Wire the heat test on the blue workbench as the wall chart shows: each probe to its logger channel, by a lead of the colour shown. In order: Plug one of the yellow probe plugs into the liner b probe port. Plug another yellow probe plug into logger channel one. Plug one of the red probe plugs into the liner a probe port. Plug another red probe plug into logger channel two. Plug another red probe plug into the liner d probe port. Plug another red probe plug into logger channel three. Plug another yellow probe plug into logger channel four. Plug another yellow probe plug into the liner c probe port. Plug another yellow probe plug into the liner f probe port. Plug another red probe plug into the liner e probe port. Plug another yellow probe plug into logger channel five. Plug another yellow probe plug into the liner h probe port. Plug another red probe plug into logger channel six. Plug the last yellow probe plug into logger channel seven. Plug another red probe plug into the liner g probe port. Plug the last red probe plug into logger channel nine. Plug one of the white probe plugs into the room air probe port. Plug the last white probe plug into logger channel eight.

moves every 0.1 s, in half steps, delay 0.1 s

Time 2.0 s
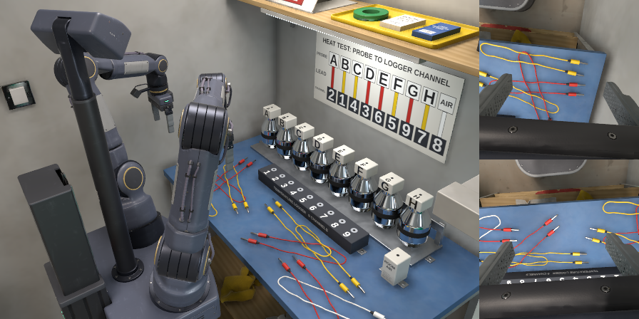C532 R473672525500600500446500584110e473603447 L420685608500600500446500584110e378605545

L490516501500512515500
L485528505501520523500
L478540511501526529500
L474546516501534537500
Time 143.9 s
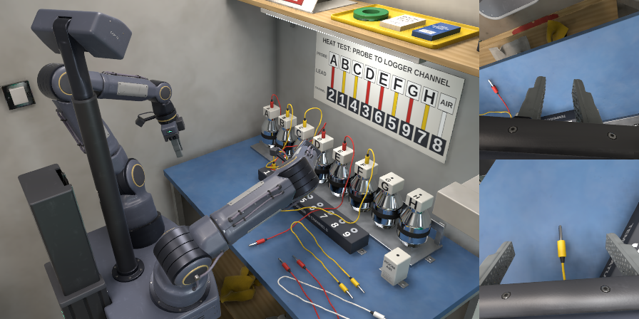C532 R513736565450583523542500591110e525660480 L437693572518598502488500599032e376604520

hold
hold
hold
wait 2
R497496497
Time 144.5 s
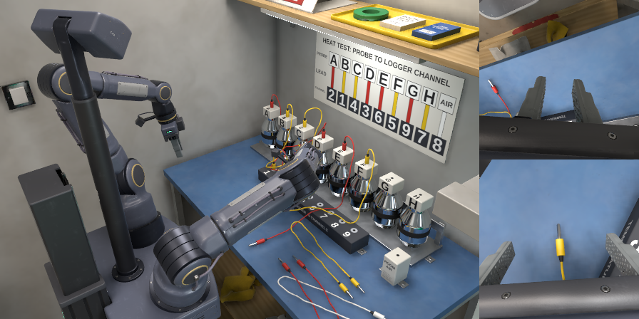C532 R514737565450583524543500590110e525661480 L437693572518598502488500599032e376604520

hold
hold
hold
R499506498499500498460
R499514498497500497460
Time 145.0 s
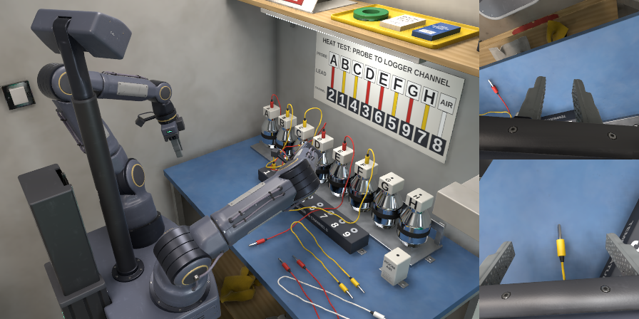C532 R514737565450583524543500590110e525661480 L437693572518598502488500599032e376604520

R498522499496500493460
R498526499495500491500
R498528499497498489500
R499530498497498489460
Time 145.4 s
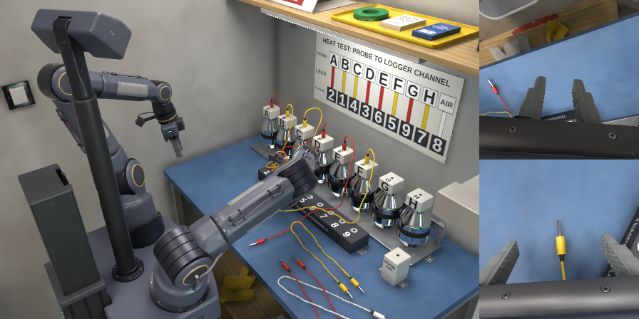C532 R513742565454586521543501591092e524661482 L437693572518598502488500599032e376604520

R499530498495500491460
R498528499495500491460
R499528498498498492469
R498528499
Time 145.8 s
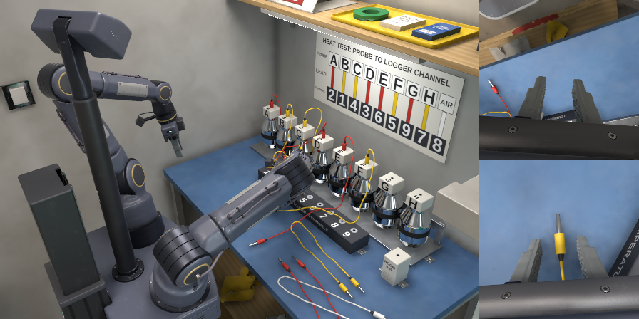C532 R513748565459590518542500591041e522662485 L437693572518598502488500599032e376604520

R499524498499500498500
R499518498
hold
hold
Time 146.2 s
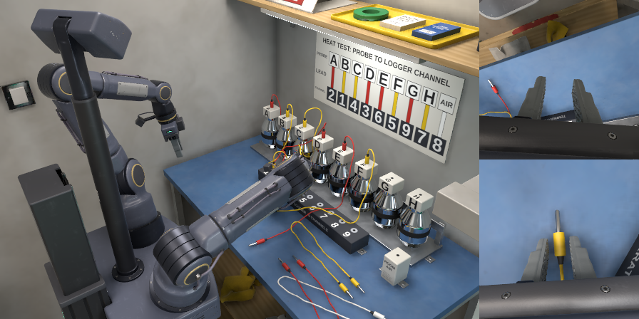C532 R513754565461590517541500591025e522664486 L437693572518598502488500599032e376604520

R499498498500500500475
hold
hold
hold
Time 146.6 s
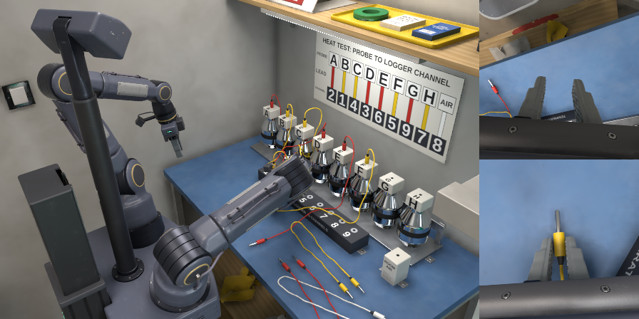C532 R513754565461590517541500591013e522664487 L437693572518598502488500599032e376604520

hold
hold
R499486498499498496500
R499470498498496492500
R499446498494490487500e483464505
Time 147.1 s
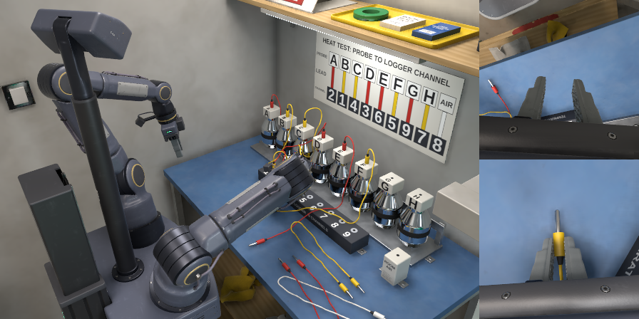C532 R513753565462591517541500591012e522663487 L437693572518598502488500599032e376604520

R501428498492486481500
R508418498490480474500
R518416497490476467500
R528414496490472461500
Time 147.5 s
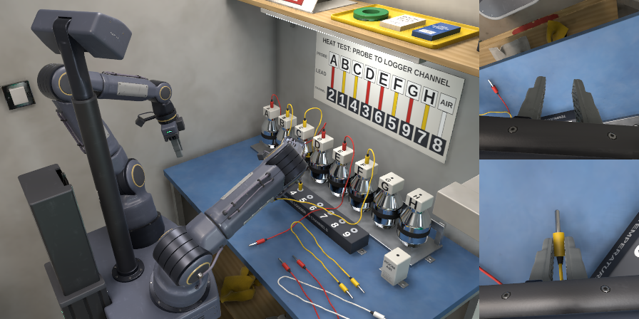C532 R514739565473596509532500595012e516653488 L437693572518598502488500599032e376604520

R534414494492470459500
R536414493493470456500
R536416493495470456500e461448495
R536414493496468453500e464448486
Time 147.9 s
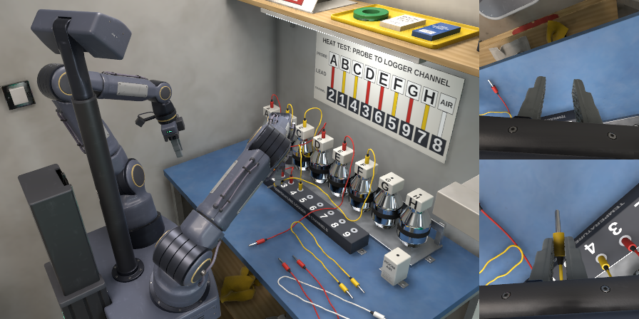C532 R521721564501600500511500599012e506640490 L437693572518598502488500599032e376604520

R536416493501468454500
R536424495503470455500
R539434498506470456500
R549464504509468455500
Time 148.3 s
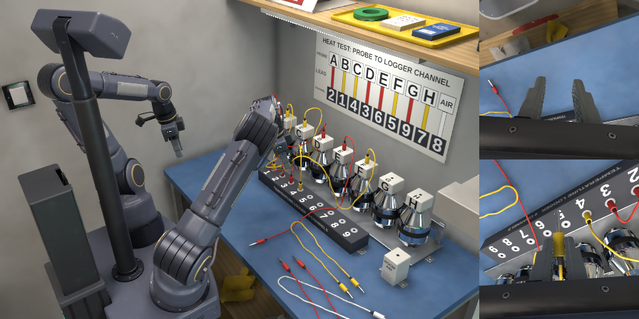C532 R529704563534594504487500599012e499629486 L437693572518598502488500599032e376604521

R556502512512470457500
R566534518514470458500
R565552522516470462500
R555566517515474466500e506520521
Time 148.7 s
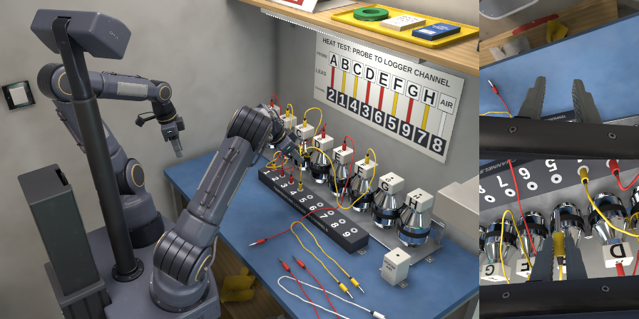C532 R541702566559578522465500594012e496625483 L437693572518598502488500599032e376604521

R537570512515478474500
R516574504511484482500
R499574498507490489500
R495570497504494493500
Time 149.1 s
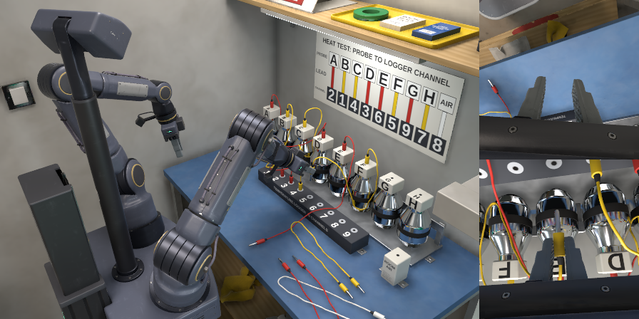C532 R550717569568562539450500587012e497629488 L437693572518598502488500599032e376604520

R497556497505496494500
R499536496
R501520496
hold
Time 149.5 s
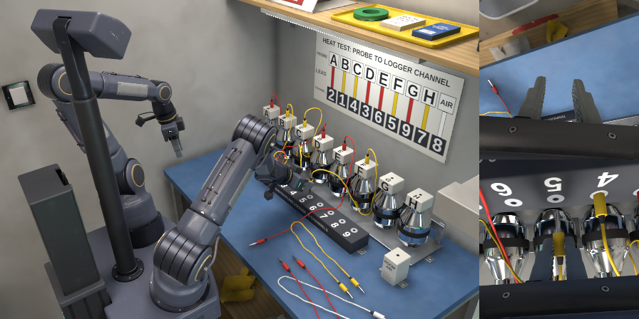C532 R549729569569558543447500585012e499636493 L437693572518598502488500599032e376604520

hold
R498498499
hold
hold
R499504498
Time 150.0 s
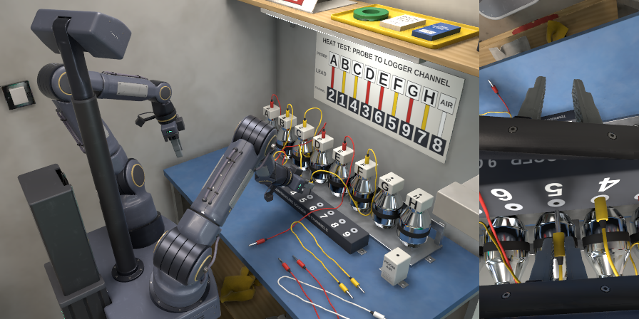C532 R549730569569558543447500585012e500636493 L437693572518598502488500599032e376604520

R499508498
R499510498
R499508498
R499508496
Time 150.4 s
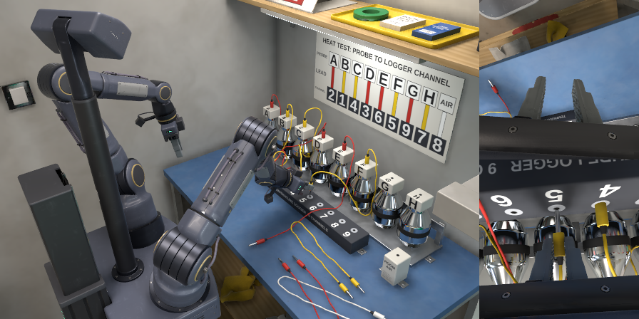C532 R549732569569558543447500585012e500638494 L437693572518598502488500599032e376604520

R499510496
R498510499
R497514497
R497512497
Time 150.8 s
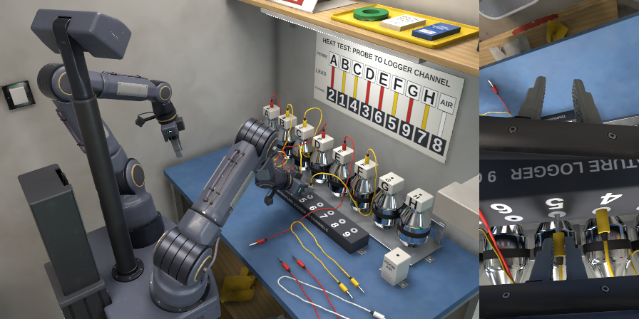C532 R549734569570558543448500585013e501639495 L437693572518598502488500599032e376604520

R497510497
R497512497
R497514497
R497516497
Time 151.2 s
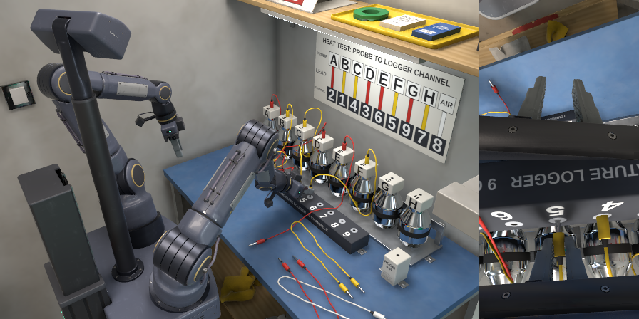C532 R549736569570557543448500585012e501641496 L437693572518598502488500599032e376604520

R497514497
R497516497
R497520497
R497522497
